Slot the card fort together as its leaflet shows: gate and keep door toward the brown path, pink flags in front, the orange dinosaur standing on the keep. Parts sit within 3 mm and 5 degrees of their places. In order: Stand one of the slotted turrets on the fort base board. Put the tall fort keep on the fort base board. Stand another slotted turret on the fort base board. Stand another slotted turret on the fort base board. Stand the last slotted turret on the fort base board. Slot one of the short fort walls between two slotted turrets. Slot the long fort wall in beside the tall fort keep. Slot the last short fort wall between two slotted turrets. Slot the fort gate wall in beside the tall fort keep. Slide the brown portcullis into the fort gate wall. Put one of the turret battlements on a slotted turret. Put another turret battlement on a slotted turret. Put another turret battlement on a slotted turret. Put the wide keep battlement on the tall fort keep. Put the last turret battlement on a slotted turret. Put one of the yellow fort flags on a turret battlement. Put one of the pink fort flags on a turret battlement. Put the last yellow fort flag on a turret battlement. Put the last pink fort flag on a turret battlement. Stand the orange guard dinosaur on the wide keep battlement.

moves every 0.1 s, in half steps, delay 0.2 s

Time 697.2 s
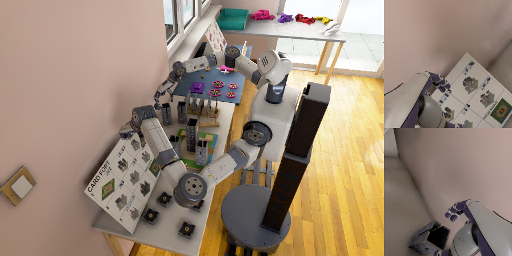C542 R452725567500600500404500473069t515505624i524588625m506589625r490540566l479539560e554668594 L430694447500600500583500444074t515497624i524409626m507409625r490460566l479461559e491679370

R500542500t500505500i500495500m500495500
R500538500
R500530500t500505500i500495500m500495500
R500518500t500504500i500495500m500495500
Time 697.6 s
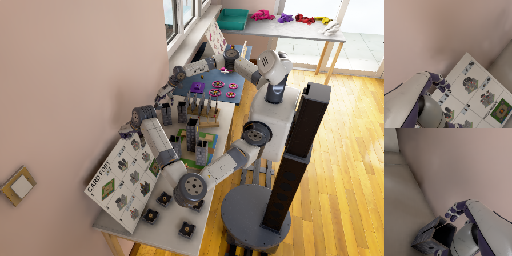C542 R452734567500600500404500473061t515508624i524585625m506585625r490540566l479539560e553672594 L430694448500600500583500444074t515497624i524409626m507409625r490460566l479461559e491679370

R500514500t500504500i500495500m500495500
Rt500504500i500495500m500495500
Rt500504500i500495500m500495500
R500500500t500502500i500499500m500499500
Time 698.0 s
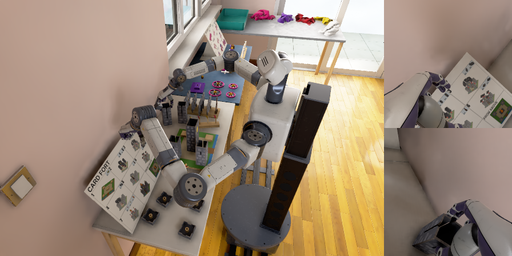C542 R452737567500600500404500473052t515512624i524579625m506579626r490540566l479539560e553674595 L430694448500600500583500444074t515497624i524409626m507409625r490460566l479461559e491679370

Rt500507500i500498500m500498499r500500498l500500499
R500502500t501510499i499497500m500497499r500500497l500500497
Rt501509499r500500497l501500497
Rt501509499i499495499m500494499r500500497
Ri500494499r500500497l501501498
Rt500508499l500500498
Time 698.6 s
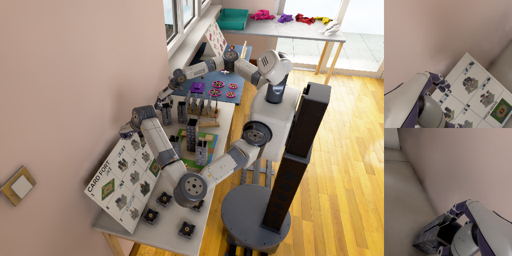C542 R452737567500600500404500473050t515514624i523579626m506579625r490540562l479539557e553674595 L430694448500600500583500444074t515497624i524409626m507409625r490460566l479461559e491679370

Rt500509499m500495499r500500497l500500498
Rl500500498
R502492499r500501497l500501498
R503474497500498500500
R509454489500492500500e510474502
R520440475500480500500r500501499l500501499
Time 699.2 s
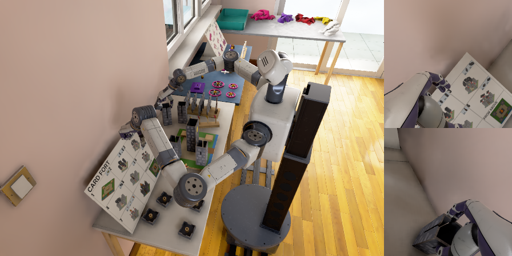C542 R452736567500600500404500473050t515514624i524578625m507578625r490540558l479540553e553673595 L430694448500600500583500444074t515497624i524409626m507409625r490460566l479461559e491679370

R538446455500462500500
R555458435500446500500
R566474423500434500500r500501499l500501499
R571480416499430498500e511512509
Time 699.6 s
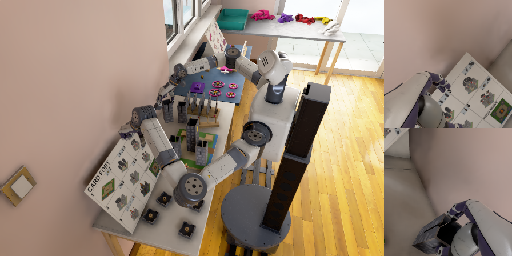C542 R457726560500600500410500457050t515514624i524578625m507578625r490541557l478541552e556670597 L430694447500600500583500444074t515497624i524409626m507409625r490460566l479461559e491679370

R572484415500428497500e503510503
R572482415500428497500e496508498
R569492418499430498500e486514493
R561508427499438498500e486520493
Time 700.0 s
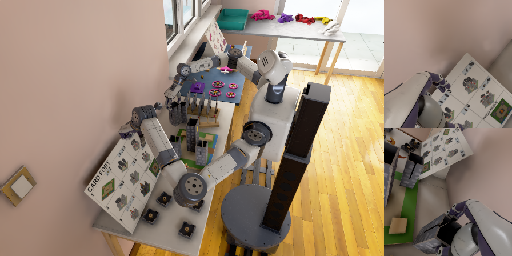C542 R470722545500600501439500421050t515514624i524578625m507578625r490542556l478542551e557672598 L430694448500600500583500444074t515497624i524409626m507409625r490460566l479461559e491679370

R547526444499454498500e486522493
R527534470499474498500
R509530489499490498500
R502518499
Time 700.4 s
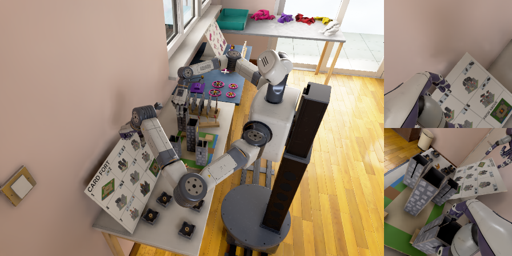C542 R481723532500600501472500404050t515514624i524578625m507578625r490542556l478542551e555676597 L430694447500600500583500444074t515497624i524409626m507409625r490460566l479461559e491679370

hold
hold
hold
R499502498
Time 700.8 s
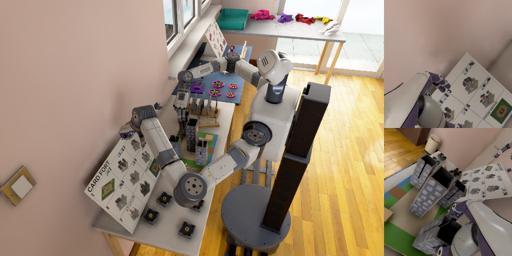C542 R482727531500600500474500403050t515514624i524578625m507578625r490542556l478542551e555677597 L430694447500600500583500444074t515497624i524409626m507409625r490460566l479461559e491679370

R499506498
R500510497501500502500
R500512497
R500512497
R500514500
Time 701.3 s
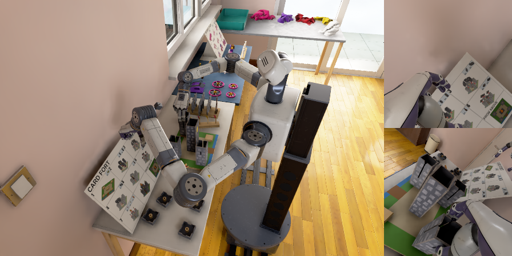C542 R482728531500600500474500403050t515514624i524578625m507578625r490542556l478542551e555678596 L430694448500600500583500444074t515497624i524409626m507409625r490460566l479461559e491679370

R500512500
R500512500
R500512500
R500514500
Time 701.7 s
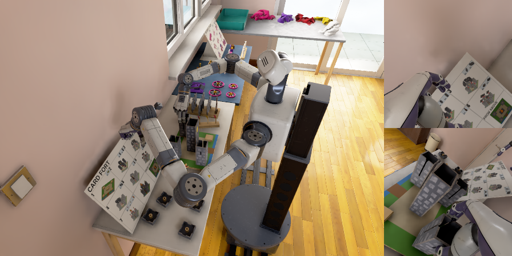C542 R482730531500600501474501403050t515514624i524578625m507578625r490542556l478542551e555679596 L430694448500600500583500444074t515497624i524409626m507409625r490460566l479461559e491679370

R500510500
hold
R500502500
hold
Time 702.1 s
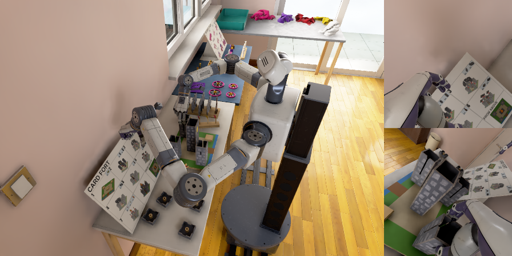C542 R482732531500600501474501403050t515513624i524578625m507578625r490542556l478542551e555680597 L430694448500600500583500444074t515497624i524409626m507409625r490460566l479461559e491679370

hold
Rt501505500i500498500m500498500
Rt500501500i500501500m500500501
Rt500498500i500502500m500502500
Rt500496500i500504500m500504500
Rt500492500i500508500m500509499r500499502l500499501
Rt500494500r500497503l501498505
Rt500497500m500504500r500499506l500499503
Rr500499504l501499505
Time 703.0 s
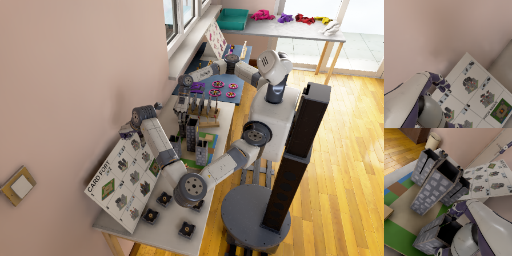C542 R482733531500600501474501403063t515507624i524585625m507585625r490541557l478541552e555680596 L430694448500600500583500444074t515497624i524409626m507409625r490460566l479461559e491679370

Rt500501500r500500503l501499504
Rr500500502
Rr500500502l500500502
Rr500500502l500500501
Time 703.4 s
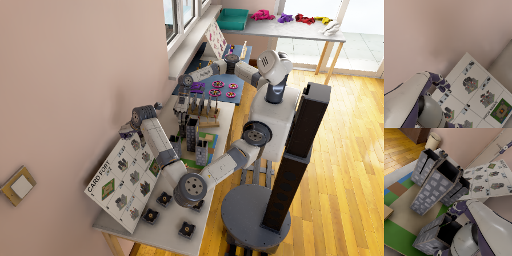C542 R482733531500600501474501403066t515506624i524587625m507587625r490540563l479539558e555680596 L430694448500600500583500444074t515497624i524409626m507409625r490460566l479461559e491679370

Rr500500502
hold
Rl500500501
R500496500
R500482500
R500462500e497476497
R498438501e500464497
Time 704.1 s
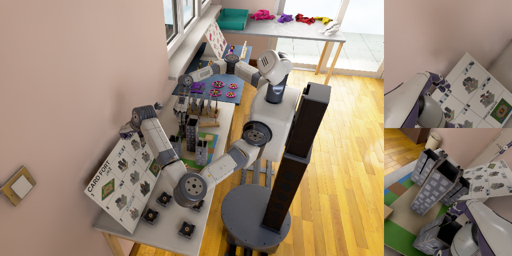C542 R482732531500600501474501403066t515506624i524587625m507587625r490540566l479539560e555680596 L430694448500600500583500444074t515497624i524409626m507409625r490460566l479461559e491679370

R500424506t500499500i500502500m500502500
R498428528500496500500
R494446555500492500500
R489482583499490498500
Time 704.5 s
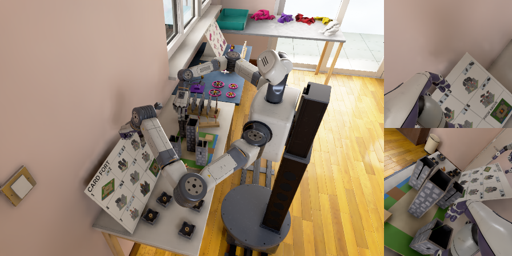C542 R482720532500600501474501403068t515506624i524588625m507588626r490540566l479539560e555674596 L430694447500600500583500444074t515497624i524409626m507409625r490460566l479461559e491679370

R486512598499488498500e509512508
R487532605502488499500
R487534605502488499500
R489534598500488500500
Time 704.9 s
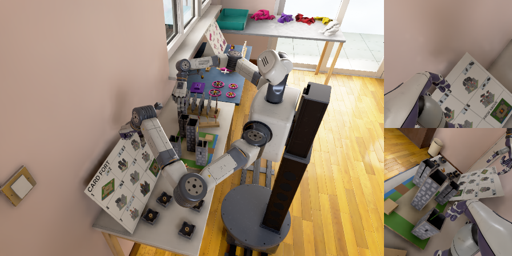C542 R480717548500600500481500402069t515505624i524589625m507589625r490540566l479539560e557675598 L430694448500600500583500444074t515497624i524409626m507409625r490460566l479461559e491679370

R490530590500488500500
R491524570500492500500
R495516549502494499500
R498508523
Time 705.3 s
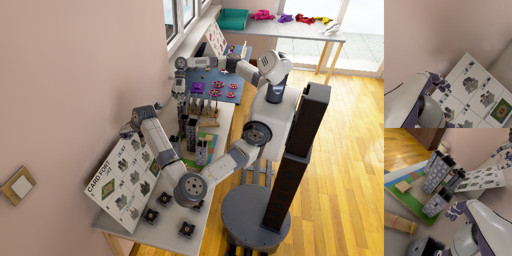C542 R477723567500600500489500401069t515505624i524589625m507589625r490540566l479539560e556680598 L430694448500600500583500444074t515497624i524409626m507409625r490460566l479461559e491679370

R499502508
hold
hold
hold
